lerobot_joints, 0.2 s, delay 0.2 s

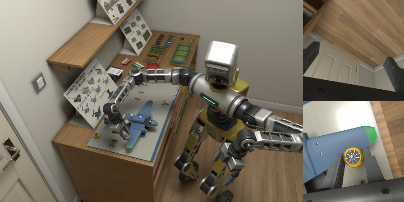R joints 84 52 -87 79 -74 89 -88, 474 -270 107, -19 29 -94, 90 43 -5, 31. L joints -8 107 29 128 111 -76 14, 359 281 271, 29 -17 -94, 50 86 0, 110. Torso joints 388. Base. Camera 951 565 1228, -46 -58 -67, -76 65 -3
{"right_j1.pos": 83.5, "right_j2.pos": 51.9, "right_j3.pos": -87.2, "right_j4.pos": 79.3, "right_j5.pos": -73.6, "right_j6.pos": 89.1, "right_j7.pos": -88.3, "right_grip.pos": 28, "left_j1.pos": -8.2, "left_j2.pos": 106.9, "left_j3.pos": 28.9, "left_j4.pos": 127.7, "left_j5.pos": 110.8, "left_j6.pos": -75.9, "left_j7.pos": 14.5, "left_grip.pos": 100, "t1.pos": 387.7, "forward.pos": 0.0, "left.pos": 0.0, "turn_left.pos": 0.0}

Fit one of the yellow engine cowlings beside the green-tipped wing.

{"right_j1.pos": 94.2, "right_j2.pos": 45.9, "right_j3.pos": -100.7, "right_j4.pos": 114.2, "right_j5.pos": -98.2, "right_j6.pos": 102.3, "right_j7.pos": -56.0, "right_grip.pos": 0, "left_j1.pos": -8.1, "left_j2.pos": 107.1, "left_j3.pos": 29.1, "left_j4.pos": 127.4, "left_j5.pos": 111.2, "left_j6.pos": -76.1, "left_j7.pos": 14.4, "left_grip.pos": 100, "t1.pos": 385.3, "forward.pos": 0.1, "left.pos": 0.0, "turn_left.pos": 0.0}
